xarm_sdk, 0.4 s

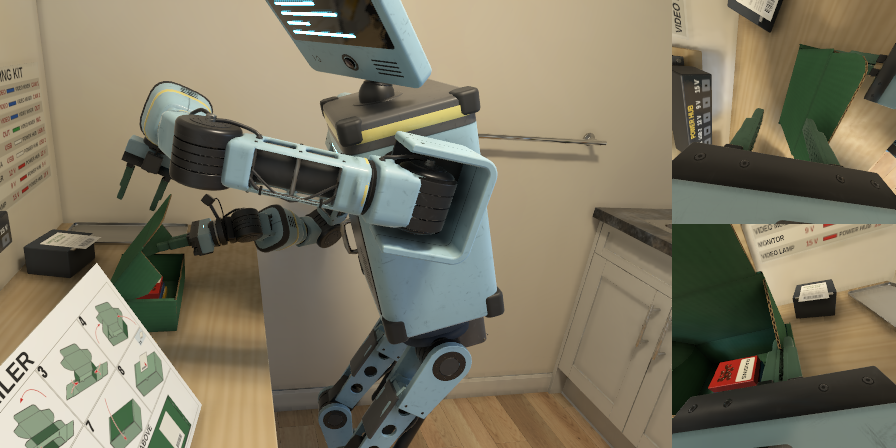R 527 -150 103, 96 9 -26, 10 -100 0, 2. L 550 -46 257, 38 4 -93, -92 -11 -38, 56. Base. Camera 280 943 599, -15 -92 -36, -99 12 9
right.set_servo_cartesian([527.4, -150.0, 102.8, -179.4, -74.9, 4.9])
right.set_gripper_position(16)
left.set_servo_cartesian([550.1, -46.0, 256.5, -157.7, -0.2, -83.2])
left.set_gripper_position(432)
base.move(0.0, 0.0, 0.0)

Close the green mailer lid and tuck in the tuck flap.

right.set_servo_cartesian([527.3, -150.0, 102.8, -178.6, -75.0, 4.2])
right.set_gripper_position(3)
left.set_servo_cartesian([525.4, -45.6, 212.0, -164.5, -0.1, -84.1])
left.set_gripper_position(283)
base.move(-0.2, -0.1, 0.0)
